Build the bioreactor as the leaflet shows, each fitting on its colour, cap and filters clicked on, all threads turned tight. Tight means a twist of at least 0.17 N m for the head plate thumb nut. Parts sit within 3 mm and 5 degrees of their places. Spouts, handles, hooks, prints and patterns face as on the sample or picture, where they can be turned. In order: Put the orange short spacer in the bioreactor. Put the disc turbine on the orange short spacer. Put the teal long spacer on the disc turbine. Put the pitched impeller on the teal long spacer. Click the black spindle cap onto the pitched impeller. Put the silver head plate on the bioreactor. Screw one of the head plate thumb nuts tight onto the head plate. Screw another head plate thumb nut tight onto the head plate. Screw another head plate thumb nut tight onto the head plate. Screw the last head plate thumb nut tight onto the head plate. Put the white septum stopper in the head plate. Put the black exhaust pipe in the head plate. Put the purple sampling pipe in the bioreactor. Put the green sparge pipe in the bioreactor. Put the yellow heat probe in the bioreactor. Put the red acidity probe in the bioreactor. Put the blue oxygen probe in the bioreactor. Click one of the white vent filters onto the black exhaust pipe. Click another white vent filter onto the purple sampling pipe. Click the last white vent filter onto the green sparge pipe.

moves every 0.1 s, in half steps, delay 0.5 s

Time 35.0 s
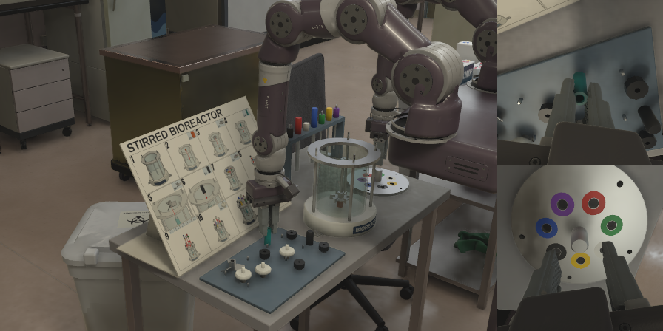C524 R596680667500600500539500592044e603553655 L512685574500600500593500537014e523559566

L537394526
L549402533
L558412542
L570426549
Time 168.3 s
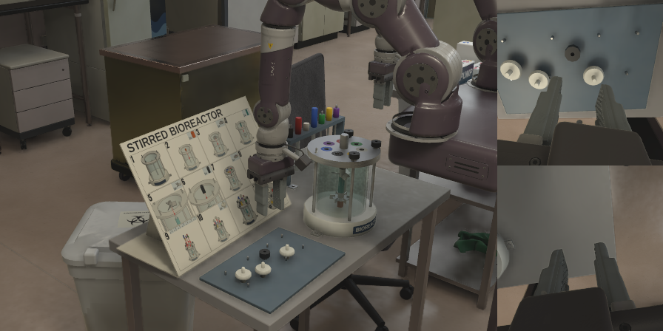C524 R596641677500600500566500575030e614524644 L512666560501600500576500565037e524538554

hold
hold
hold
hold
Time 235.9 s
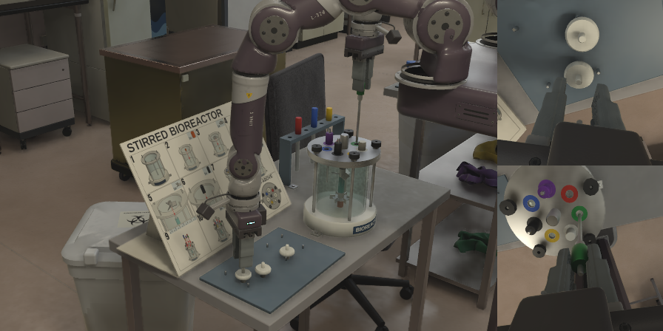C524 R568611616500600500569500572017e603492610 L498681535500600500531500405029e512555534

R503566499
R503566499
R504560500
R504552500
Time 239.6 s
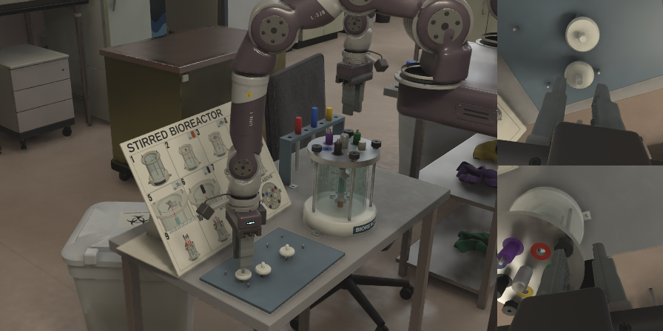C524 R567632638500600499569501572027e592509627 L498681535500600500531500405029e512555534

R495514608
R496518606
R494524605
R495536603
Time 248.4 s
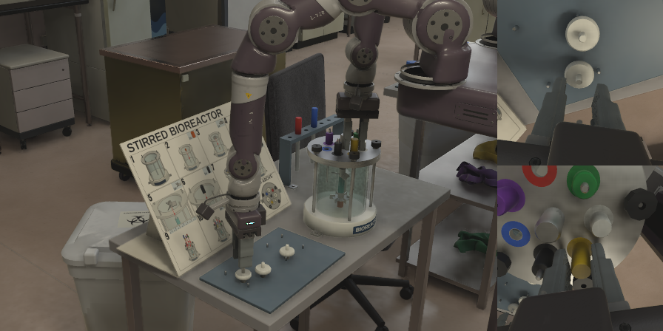C524 R563642599500600500600500496024e584517600 L498681534500600500531500405029e512555534

R504486502
R504472502
R503458503
R499456511500498500503
R491464535500492500500
R478476563500484500500
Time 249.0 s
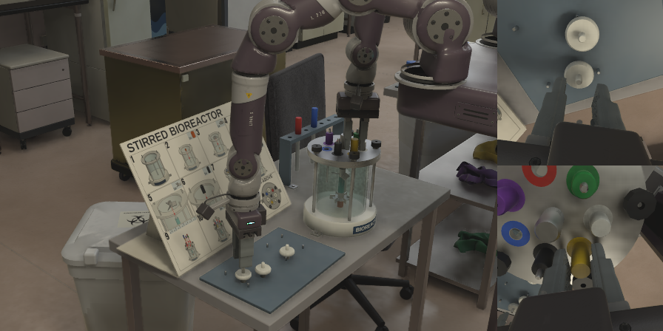C524 R564642599500600500600500496024e584517600 L498681534500600500531500405029e512555534

R470486585501478498500
R467494597501472498500
R466498603500466500500
R466500603502462501500
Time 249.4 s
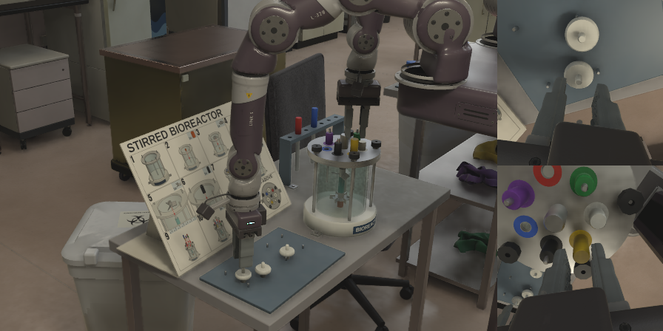C524 R563634601499600500600501497027e587511601 L498681534500600500531500405029e512555534

R466502603502460501500
R466502603502458501500
R466506603502458501500
R464510602502458501500
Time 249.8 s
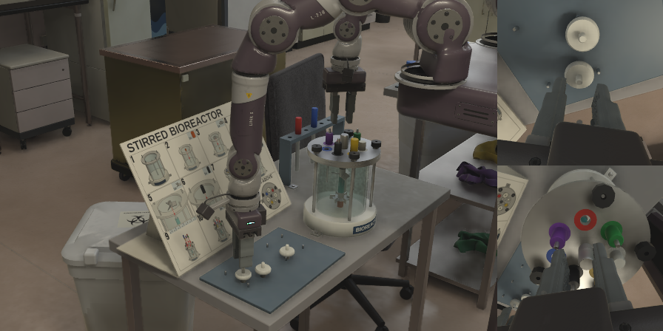C524 R557632619500600499599500514027e587510612 L498681535500600500531500405029e512555534

R464516602502460501500
R465520601502462501500
R466532599502466501500
R469544592502470501500
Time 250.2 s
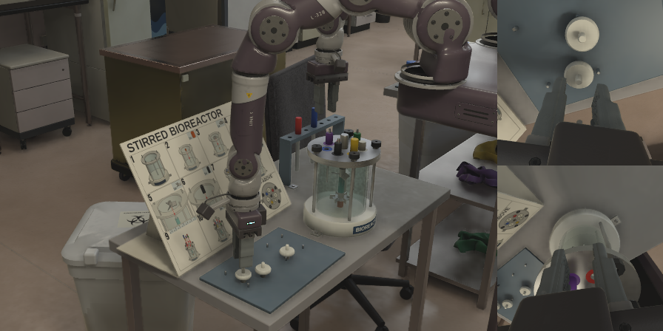C524 R549632640500600499591500542027e586515625 L498681534500600500531500405029e512555534

R477562571502478501500
R486572546504486502500
R495568522503492503500
R499554506
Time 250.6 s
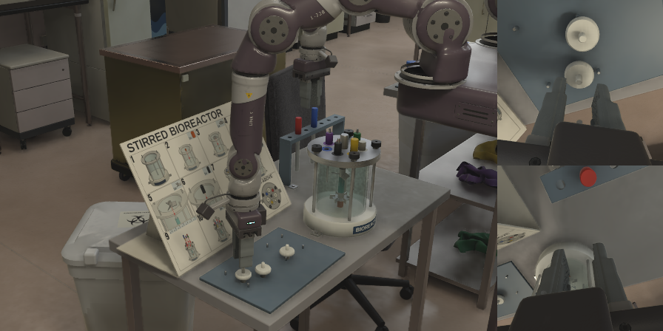C524 R542636661500600499576500565027e584525637 L498681535500600500531500405029e512555534

R502534501
R503516499
R502506501
R502502501500500500500
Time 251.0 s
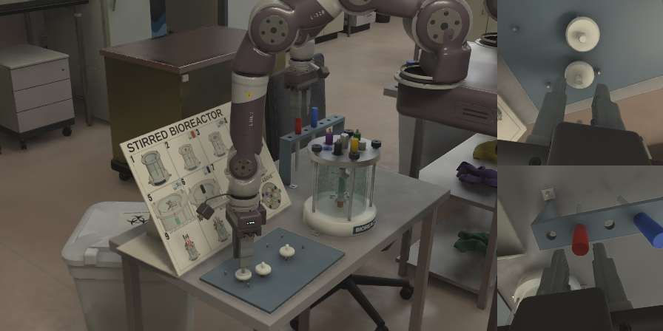C524 R537649674501600499566500575027e582544645 L498681535500600500531500405029e512555534

hold
hold
hold
R503498499500500500473
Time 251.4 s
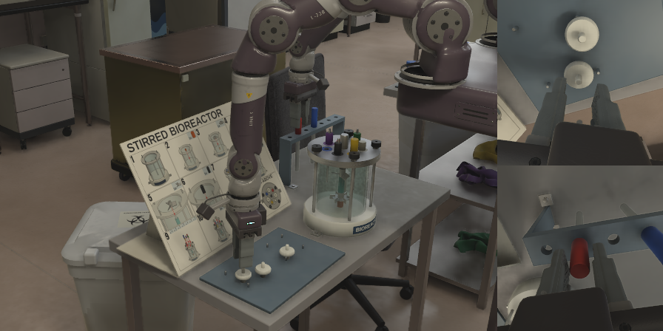C524 R537655675500600500565500576027e581551645 L498681534500600500531500405029e512555534

hold
hold
R504498500
hold
hold
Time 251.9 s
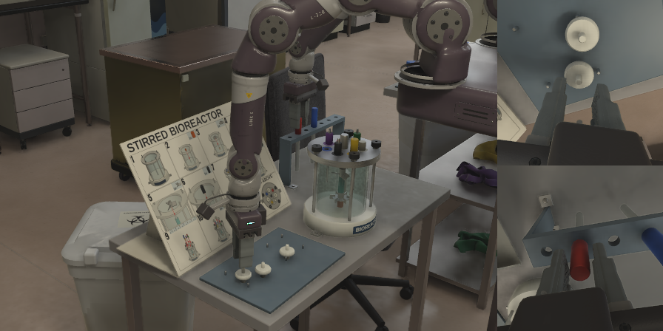C524 R537656675500600500565500576027e581552645 L498681535500600500531500405029e512555534

R503484499
R503466499
R503436499
R504412500
R504396500
R505390498
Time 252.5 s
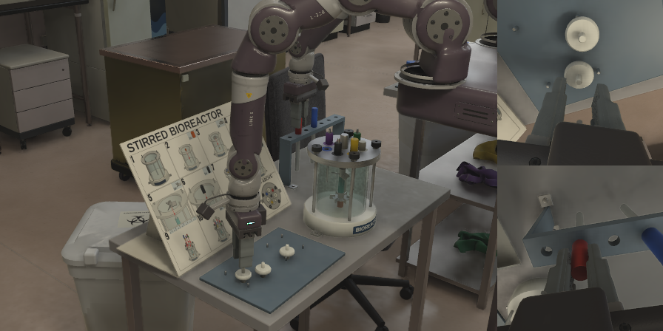C524 R537655675500600500565500576017e581552645 L498681535500600500531500405029e512555534

R506388496500498500500
R508390486500494500500
R519404463498488499500
R528420438498482499500
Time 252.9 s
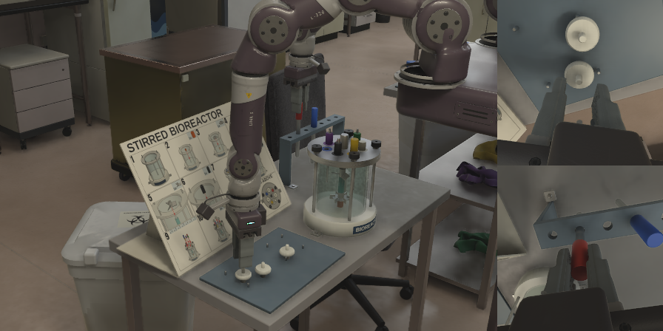C524 R537641675500600500565500576017e582541645 L498681535500600500531500405029e512555534

R537440418501476498500
R544456408501472498500
R547470401498470499500
R546478400498468499500
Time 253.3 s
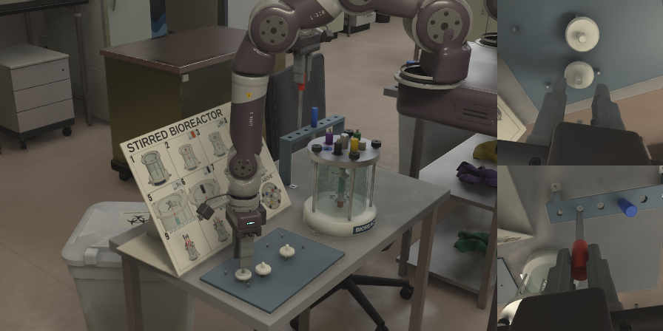C524 R538619673499600500563500578017e586524642 L498681535500600500531500405029e512555534

R546486400498470499500
R546492400498472499500
R547496403498476499500
R543500410498480499500
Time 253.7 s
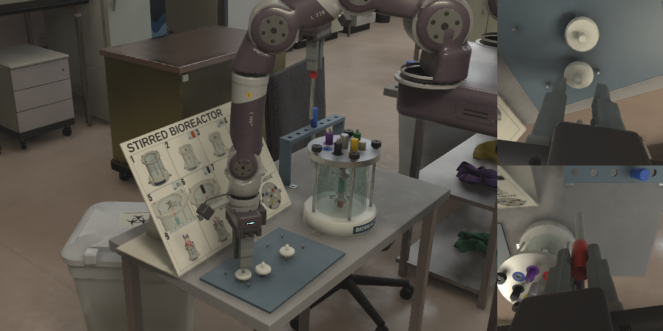C524 R545608656499600501549499587017e592507632 L498681534500600500531500405029e512555534

R535504428498486499500
R524508447498492499500
R515510472
R508508488
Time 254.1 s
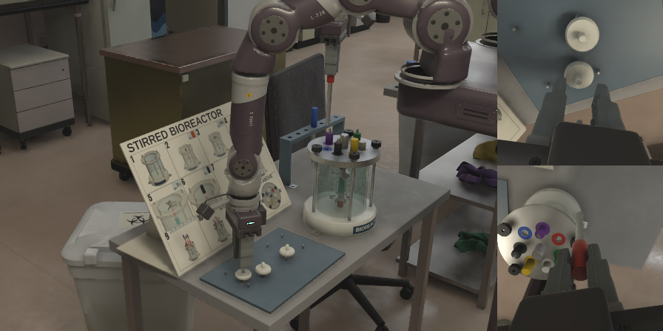C524 R554606635499600501530500596017e598497620 L498681535500600500531500405029e512555534

hold
R503500499
hold
hold
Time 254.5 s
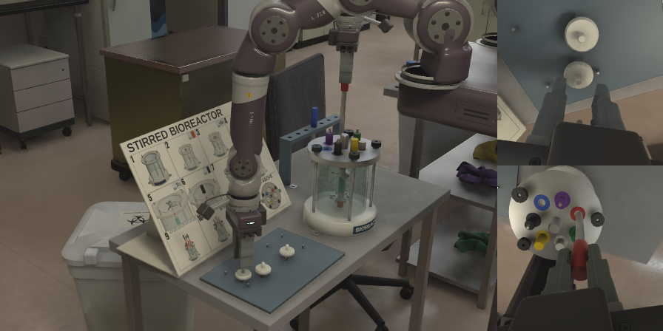C524 R559607621500600500521500598017e601494613 L498681534500600500531500405029e512555534

R504506502
R505514504
R503520503
R504522502
R503536499
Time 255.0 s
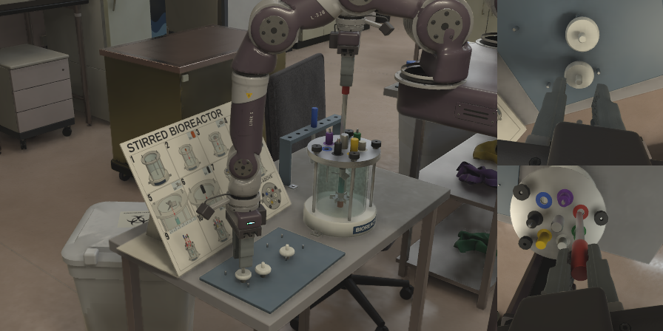C524 R560608620500600500521500598017e601494612 L498681535500600500531500405029e512555534

R503552499e464532506
R503566499
R503574499
R503574499
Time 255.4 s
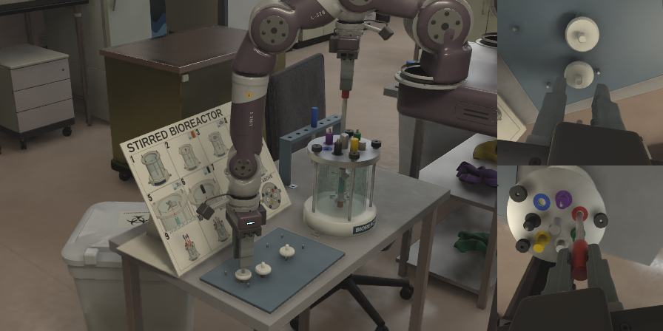C524 R560612621500600500521500598017e599496613 L498681535500600500531500405029e512555534

R503568499
R504554500
R504542500
R505534498
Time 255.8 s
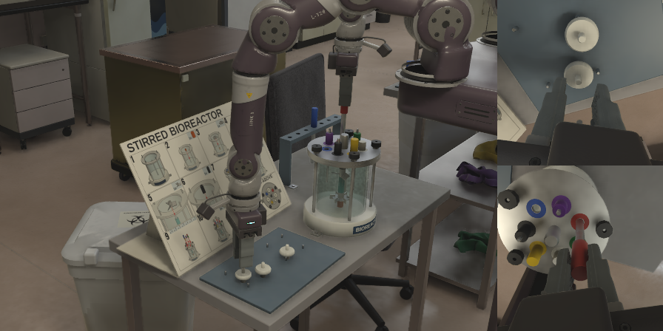C524 R560623621500600500521500598017e593502614 L498681534500600500531500405029e512555534

R507530499
R507526499
R510524498
R510526498
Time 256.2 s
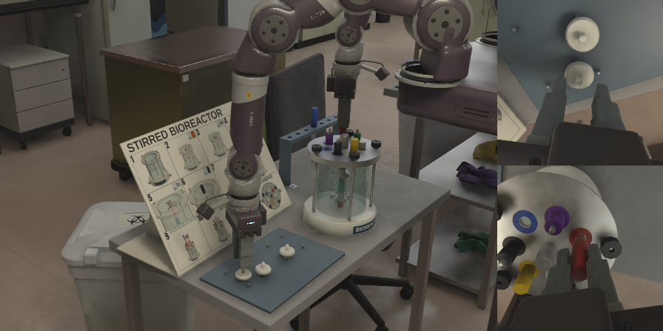C524 R560636621500600500521500598017e586513615 L498681535500600500531500405029e512555534

hold
hold
R505514498
R503504499500500500510
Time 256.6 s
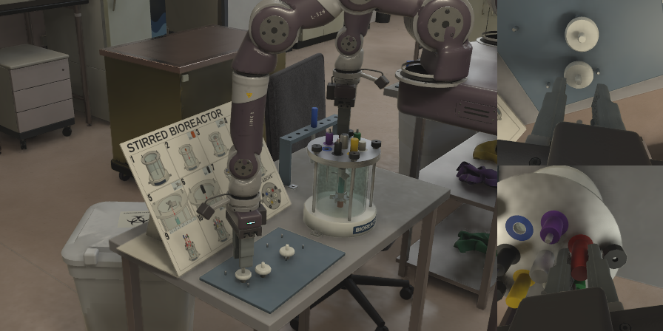C524 R560640621500600500521500598017e584517615 L498681534500600500531500405029e512555534

R503500499500500500506
hold
hold
hold
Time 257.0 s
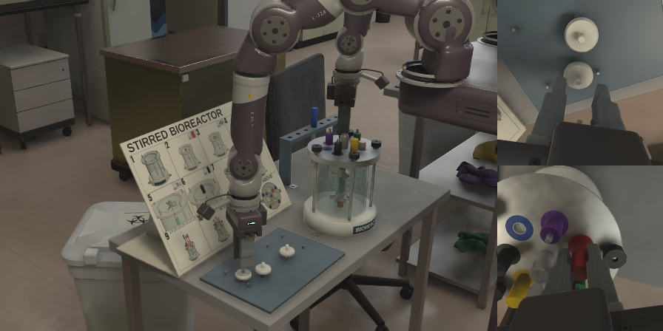C524 R560640621500600500521500598017e584517615 L498681534500600500531500405029e512556534

hold
hold
hold
hold
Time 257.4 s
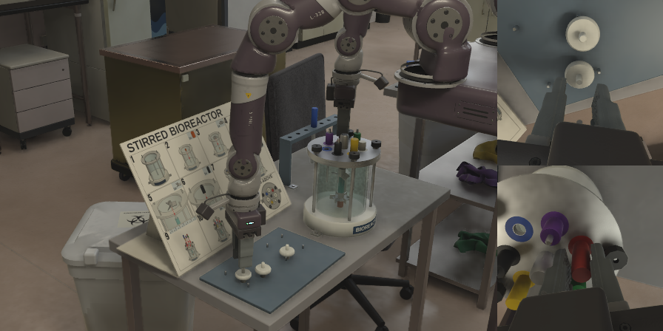C524 R560641621500600500521500598023e584517615 L498681535500600500531500405029e512555534

hold
R502484501
R502470501
R503458503
R505454509498500499503
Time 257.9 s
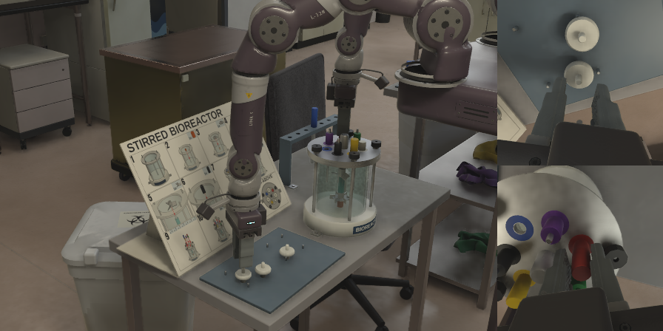C524 R560641621500600500521500598023e584517615 L498681535500600500531500405029e512555534

R499460537498504499500
R492474567500510500500
R486488593500514500500
R488496604501518498500
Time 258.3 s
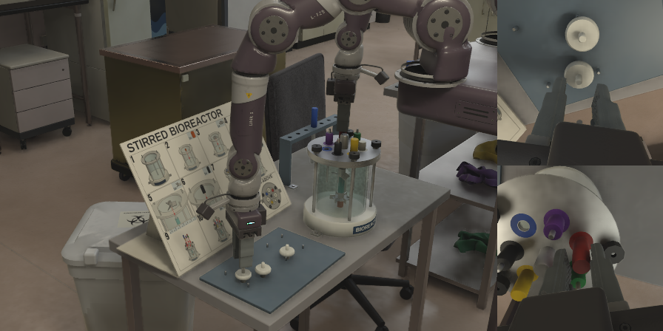C524 R560637621500600500521500598023e585515615 L498681534500600500531500405029e512555534

R485500610500520500500
R485502610502522501500
R487504611502524501500
R487508611503524499500
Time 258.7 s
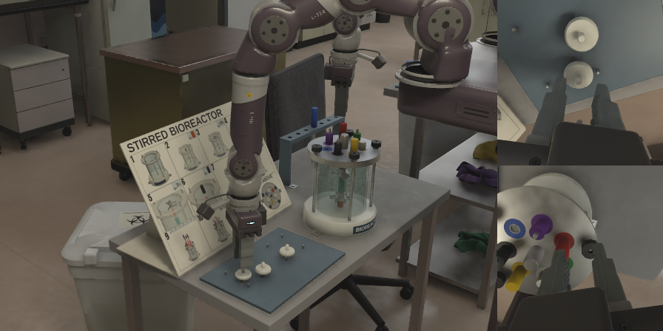C524 R558630630500600500526500597026e589509619 L498681534500600500531500405029e512555534

R485514610503524499500
R486520608502524501500
R485532605502522501500
R487544597502518501500
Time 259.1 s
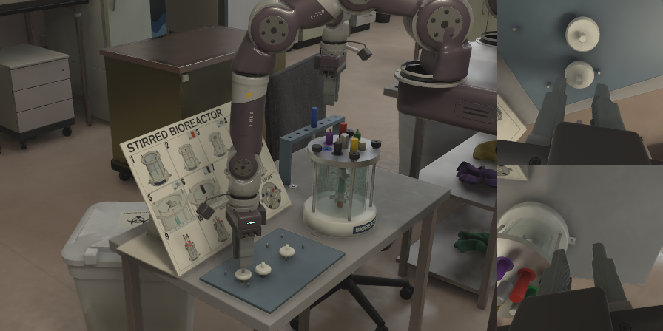C524 R555630653500600499539501592026e590513632 L498681535500600500531500405029e512555534

R490562575502512501500
R495572550502508501500
R500570524
R501556507504502502500
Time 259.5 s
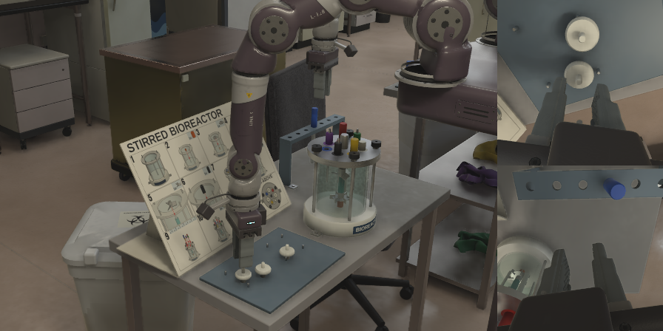C524 R552633675500600499555501584026e590523645 L498681535500600500531500405029e512555534

R501536498
R501518498
hold
hold
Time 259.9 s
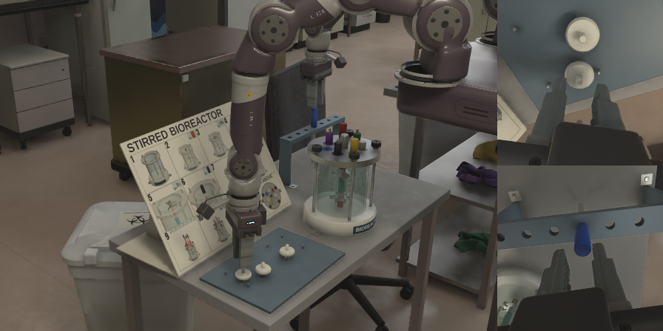C524 R550646689501600499561500579026e589541654 L498681535500600500531500405029e512555534

hold
hold
R503498499500500500474
hold
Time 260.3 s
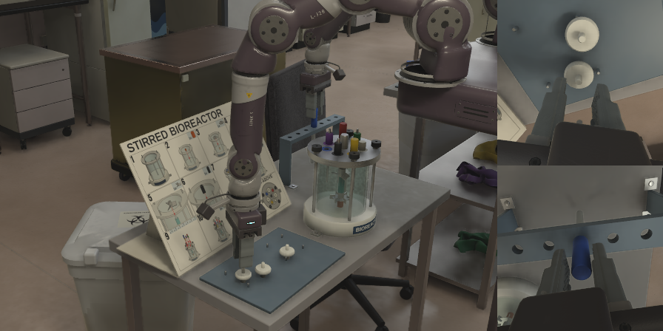C524 R550653689500600500562500579026e588548654 L498681534500600500531500405029e512555534

hold
hold
hold
hold
R503486499
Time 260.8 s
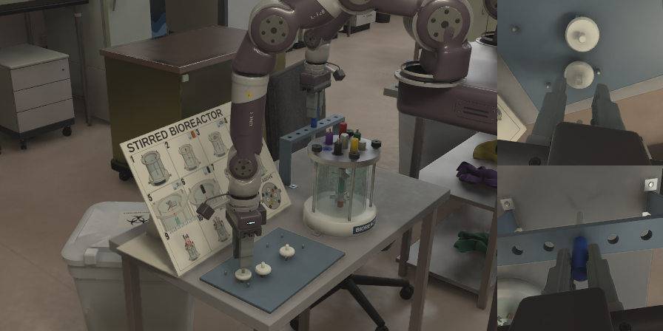C524 R550653690500600500562500579017e588549654 L498681535500600500531500405029e512555534

R504468500
R504440500
R504414500
R503398499
R503392497
R504390495
R503390493
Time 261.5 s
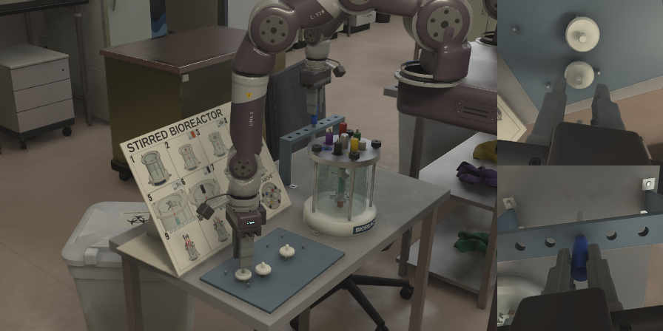C524 R550649690500600500562500579017e589546654 L498681535500600500531500405029e512555534

R503396475
R503404455
R503418431
R504434414
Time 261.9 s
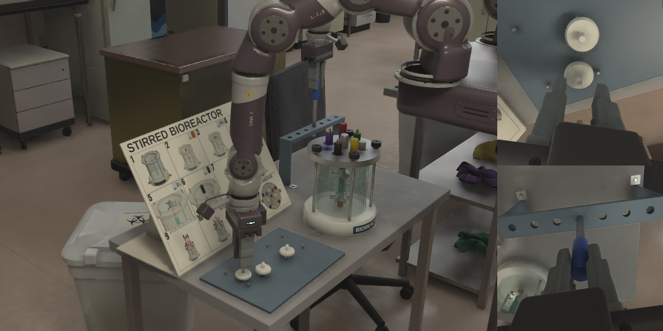C524 R550628689500600501562500579017e591530652 L498681535500600500531500405029e512555534

R505450403
R503460398
R503472396
R504478394
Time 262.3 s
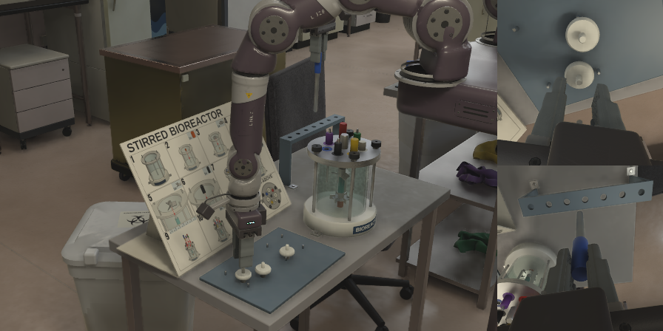C524 R550608683500600501562499579017e595514646 L498681535500600500531500405029e512555534

R503486392497500501500
R503488392
R503494392
R503496392
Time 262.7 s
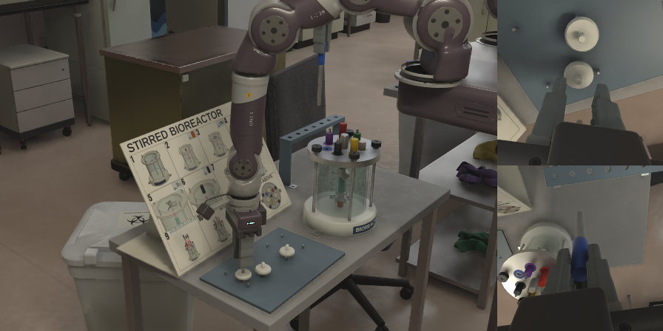C524 R549598663500600501562499579017e598501634 L498681534500600500531500405029e512555534

R501500391
R502504393
R503518402
R503530416
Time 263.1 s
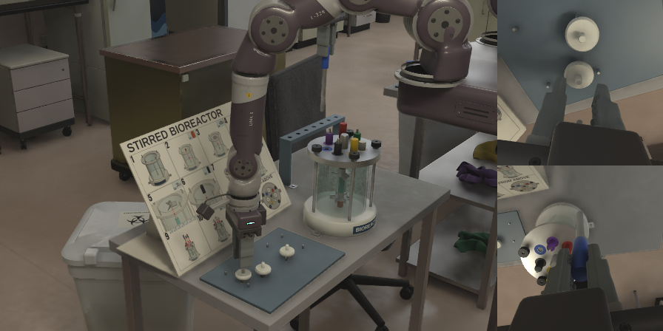C524 R549596641500600501562500579017e600495622 L498681534500600500531500405029e512555534

R502540442
R503542469
R501530487
R503514497
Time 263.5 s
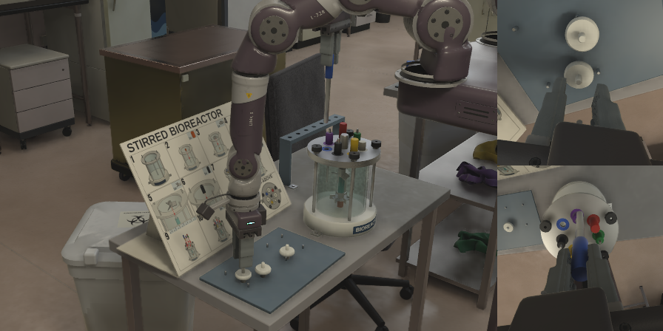C524 R549596619500600501562500579017e601492611 L498681534500600500531500405029e512555534

R504504500
hold
hold
hold
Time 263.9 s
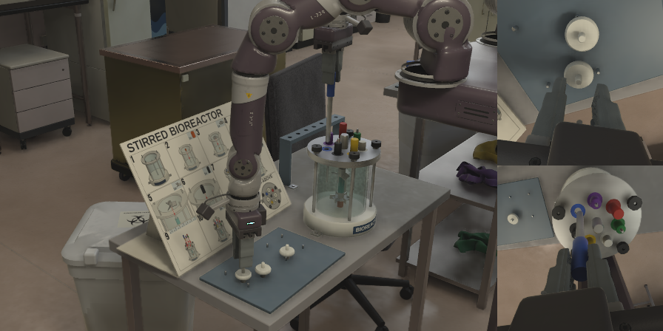C524 R549605608500600500562500579017e597495606 L498681534500600500531500405029e512555534

R501506498
R501514498
R501518498
R502522501
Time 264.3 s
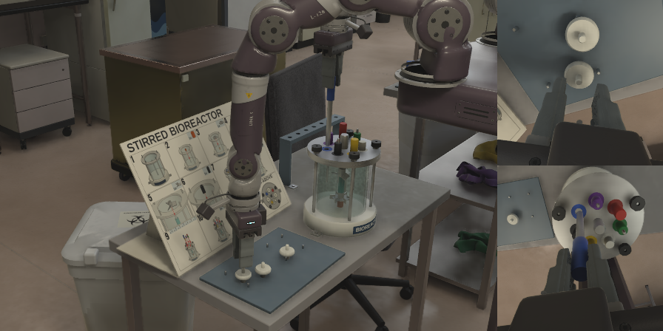C524 R549606608500600500562500579017e596496605 L498681535500600500531500405029e512555534

R504536502
R504556500
R504570502
R504576502
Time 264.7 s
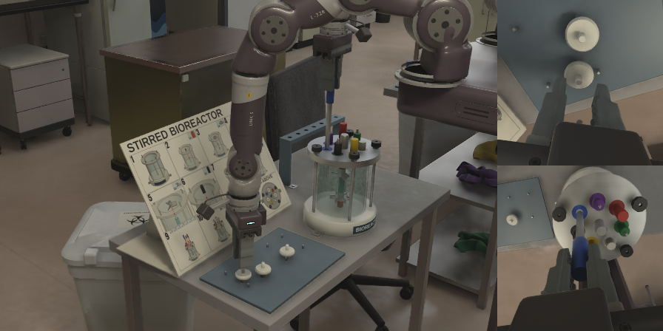C524 R548608608500600500562500579017e595498605 L498681534500600500531500405029e512555534

R504576502
R504572500
R504558500
R506546501
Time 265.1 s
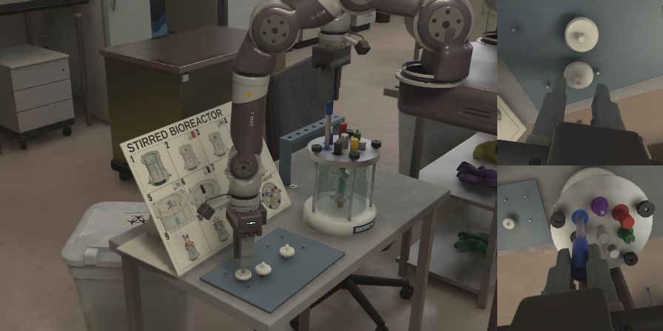C524 R548617608500600500562500579017e591502605 L498681534500600500531500405029e512555534

R506538501
R508536501
R509532500
R509526500
